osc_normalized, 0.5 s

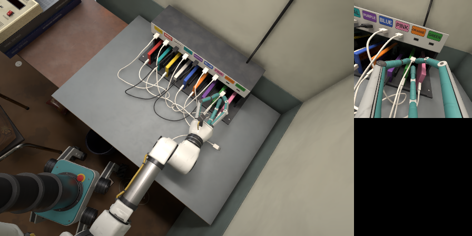R 566 -569 85, 96 -21 -20, -26 -93 -26, 15, tips 0 -15 200, 12 7 199, -12 7 199. Base. Camera 180 -464 841, 32 3 -95, 33 -94 8

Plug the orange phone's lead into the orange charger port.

[0.002, -0.006, 0.001, 0.000, 0.000, 0.000, 0.83, 0.000, 0.000, 0.000, 0.000, 0.000, 0.000, 0.000, 0.000, 0.000, 0.000, 0.000, 0.000]
